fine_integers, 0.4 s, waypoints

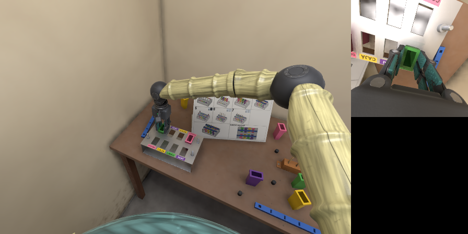R 656 312 111, 0 0 -100, 5 100 0, 33. Base. Camera 126 30 780, 66 26 -71, 37 -93 0
65631,31249,11072,-805,-31355,-8,3324,0,0,0

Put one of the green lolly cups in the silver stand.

65619,31255,10315,-807,-31373,-18,2384,-1,0,8
